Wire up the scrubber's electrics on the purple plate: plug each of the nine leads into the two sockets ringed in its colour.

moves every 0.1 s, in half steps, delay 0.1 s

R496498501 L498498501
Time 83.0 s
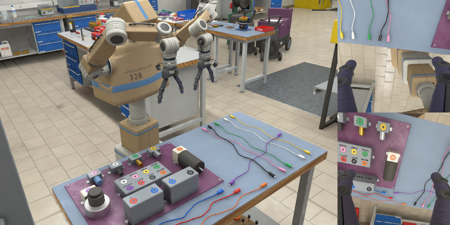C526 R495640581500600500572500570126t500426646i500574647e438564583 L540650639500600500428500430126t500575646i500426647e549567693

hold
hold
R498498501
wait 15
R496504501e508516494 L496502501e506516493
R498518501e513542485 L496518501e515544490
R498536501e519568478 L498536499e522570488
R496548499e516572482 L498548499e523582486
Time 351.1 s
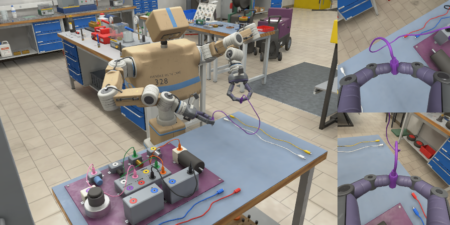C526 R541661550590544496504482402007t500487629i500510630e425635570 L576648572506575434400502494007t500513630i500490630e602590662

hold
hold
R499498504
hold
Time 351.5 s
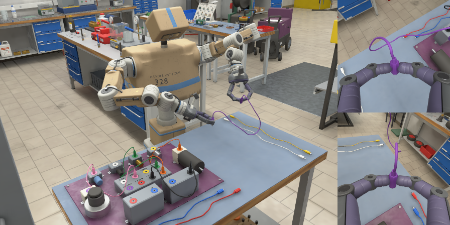C526 R541661550590544496504482402007t500487629i500510630e425635570 L576648572506575434400502494007t500514630i500490630e602590662

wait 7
Ri500477483
hold
hold
hold
B500497498
B501488491
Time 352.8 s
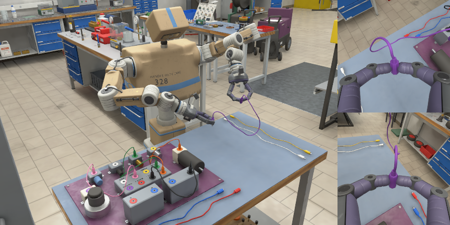C526 R541661550590544496504482402007t500487629i500510630e425635570 L576648572506575434400502494007t500514630i500490630e602590662

B501476481
B501463472
B502451463
B502442456
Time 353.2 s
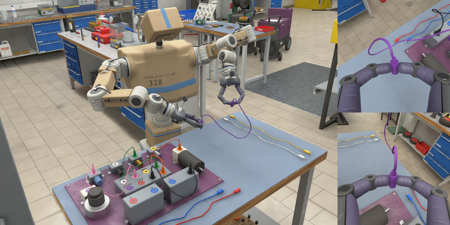C526 R524661542589544490498482402007t500487629i500510630e412635570 L560648562501575434400502500007t500514630i500490630e593590653

B501436452
B501433449
B501433449
B501435451
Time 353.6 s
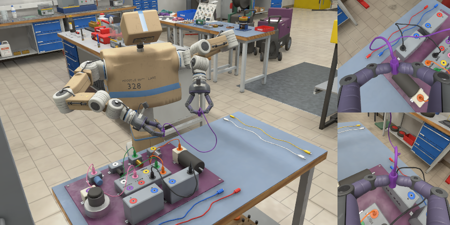C526 R480661527587544478484482403007t500487629i500510630e375635570 L519648542493575435401502513007t500514630i500490630e566590628

B501440455
B502450462
B502460469
B501472478
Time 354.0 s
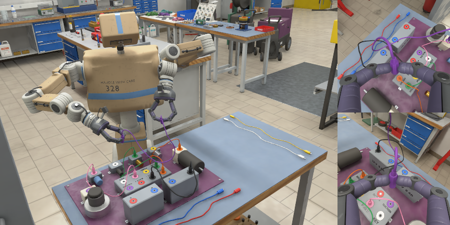C526 R441661519584544468473482405007t500487629i500510630e341635574 L481648529485575436403502525007t500514630i500490630e537590608

B500486489
hold
hold
hold
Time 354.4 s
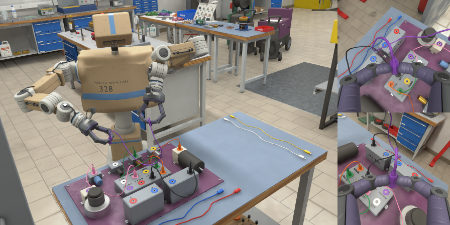C526 R432661519583544465470482406007t500487629i500510630e330635577 L472648527483575436404502528007t500514630i500490630e528590603

hold
hold
hold
hold
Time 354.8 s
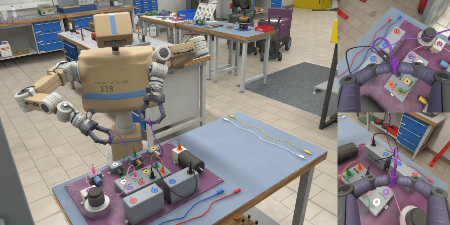C526 R432661518583544465470482406007t500487629i500510630e330635577 L472648527483575436404502528007t500514630i500490630e528590603

hold
hold
hold
hold
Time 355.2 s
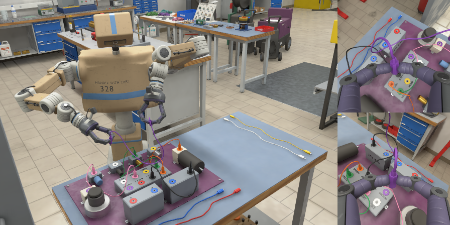C526 R432661518583544465470482406007t500487629i500510630e330635577 L472648527483575436404502528007t500514630i500490630e528590603

hold
hold
R498496501 L498500501
R491492495497500503500 L490508493498498501500
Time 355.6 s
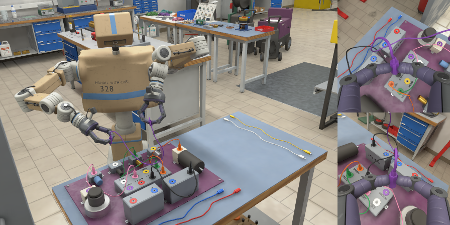C526 R432661518583544465470482406007t500487629i500510630e330635577 L472648527483575436404502528007t500514630i500490630e528590603

R482490489494502505500t500513492i500477482 L479520479496496501500
R467494476494506505500 L462542460489494503500
R452504465497510503500 L447564445484490504500
R444526456504514501500 L439582436480486505500t500488492i500520485
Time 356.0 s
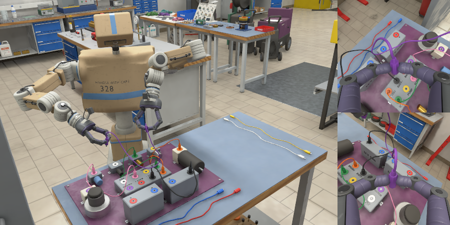C526 R427660514581545462468479408007t500487629i500510630e329633577 L467654520484572432403502525007t500514630i500490630e524593599

R446550457509518498500 L441590439476484503500t500486491i500523482
R452572465512520495500 L444598448474482505500t500483489i500526479
R456584473514522496500 L452602459474480505500t500481487i500529475
R459592477514522494500e499544510 L453606468471476506500t500479484i500531471
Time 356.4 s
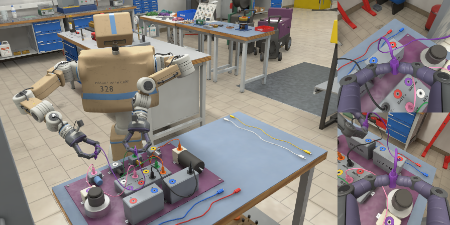C526 R417672506576547455457485411007t500487630i500510630e326638579 L456673507491561421401502513007t500513630i500490630e509606588

R460590480515522492500 L456604479471474506500t500477482i500533467
R465592492514518494500 L462600495474476505500
R472588502514516496500 L470590510477480501500
R486562513509508498500 L484562520484488499500
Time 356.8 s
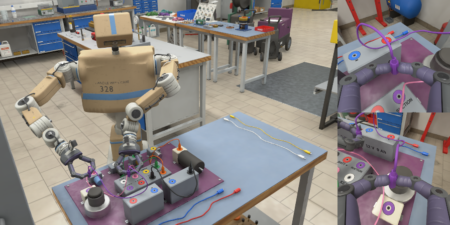C526 R408692502572549450445497417007t500487630i500510630e325647582 L447694503504546411400500496007t500513630i500489630e492627584

R495538517 L494540521
R498516514 L500518515498498501500t500480485i500531472
L502504507t500483488i500527477
Lt500486491i500523483
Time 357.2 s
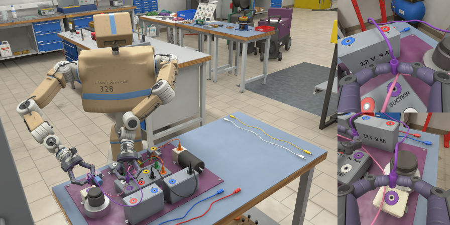C526 R407700504571550450442500418007t500487630i500510630e325653584 L446702506507541409400500492007t500513630i500489630e486637585

R503496503502500501500 Lt500490494i500519487
hold
hold
R501496502
hold
